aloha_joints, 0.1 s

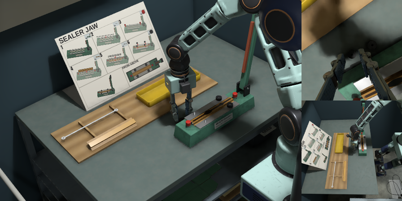R joints 19 37 29 106 -26 43 42, 513 29 42, 1 -1 -100, -30 -95 0, 36. Torso joints 372. Base. Camera -523 875 1151, 65 -45 -61, -61 -79 -8
[0.331, 0.651, 0.508, 1.848, -0.455, 0.752, 0.735, 0.26, 0.372, 0.000, 0.000, 0.000]

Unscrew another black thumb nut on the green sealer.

[0.360, 0.587, 0.542, 1.828, -0.399, 0.837, 0.697, 0.26, 0.372, 0.000, 0.000, 0.000]
